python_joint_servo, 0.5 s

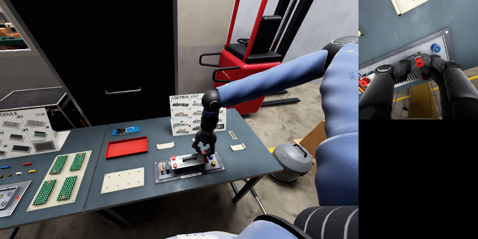R joints 103 47 -123 131 -67 -9 -74, 543 -247 103, 0 0 -100, -45 -90 0, 10, tips 0 -16 177, 15 16 178, -15 16 178. Torso joints 810. Base. Head -12 43. Camera 139 -24 780, 71 -14 -69, -20 -98 0
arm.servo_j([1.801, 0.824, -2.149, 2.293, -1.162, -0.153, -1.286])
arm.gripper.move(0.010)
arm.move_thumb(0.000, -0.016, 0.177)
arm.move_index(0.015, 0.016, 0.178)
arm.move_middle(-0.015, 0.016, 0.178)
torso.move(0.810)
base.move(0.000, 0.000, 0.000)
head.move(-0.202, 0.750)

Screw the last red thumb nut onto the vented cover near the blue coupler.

arm.servo_j([1.770, 0.840, -2.107, 2.290, -1.194, -0.156, -0.306])
arm.gripper.move(0.000)
arm.move_thumb(0.000, -0.004, 0.171)
arm.move_index(0.015, 0.006, 0.175)
arm.move_middle(-0.015, 0.006, 0.174)
head.move(-0.204, 0.750)
